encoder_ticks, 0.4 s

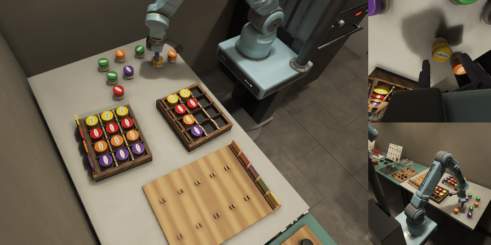R joints 6 36 -14 117 9 33 -1, 493 -133 72, 1 0 -100, -66 -75 0, 55. Torso joints 530. Base. Camera 914 581 861, -36 -41 -84, -83 55 9
2119,2455,1887,3377,2148,2427,2042,55,530,0,0,2048

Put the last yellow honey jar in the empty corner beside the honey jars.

2131,2477,1896,3374,2161,2414,2040,55,530,0,0,2048
